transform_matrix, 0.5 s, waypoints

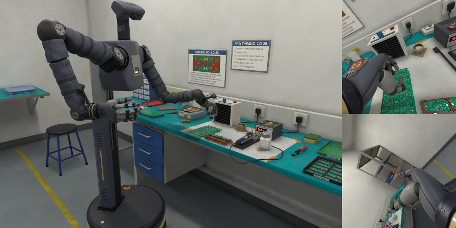R 278 -478 360, 79 59 15, 60 -80 -2, 96, tips 15 -12 123, 21 106 124, 4 106 125, -13 107 122, -28 104 102. L 561 228 106, 28 2 -96, -38 -92 -13, 14, tips 18 -26 106, 17 -68 108, 7 -44 74, -10 -41 64, -21 -39 59. Base. Camera 632 -1345 579, -22 94 -28, 97 23 -1
right matrix: -0.106 0.599 0.794 0.278 -0.105 -0.800 0.590 -0.478 0.989 -0.021 0.148 0.360; gripper: 0.096; thumb: 0.015 -0.012 0.123; index: 0.021 0.106 0.124; middle: 0.004 0.106 0.125; ring: -0.013 0.107 0.122; little: -0.028 0.104 0.102
left matrix: 0.883 -0.376 0.280 0.561 -0.398 -0.917 0.024 0.228 0.248 -0.132 -0.960 0.106; gripper: 0.014; thumb: 0.018 -0.026 0.106; index: 0.017 -0.068 0.108; middle: 0.007 -0.044 0.074; ring: -0.010 -0.041 0.064; little: -0.021 -0.039 0.059
base: 0.000 0.000 0.000

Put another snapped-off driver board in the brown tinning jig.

right matrix: -0.106 0.599 0.794 0.278 -0.105 -0.801 0.590 -0.478 0.989 -0.021 0.148 0.360
left matrix: 0.823 -0.013 0.568 0.458 -0.201 -0.942 0.270 0.392 0.531 -0.337 -0.777 0.154; gripper: 0.015; thumb: 0.017 -0.026 0.106; ring: -0.010 -0.040 0.066
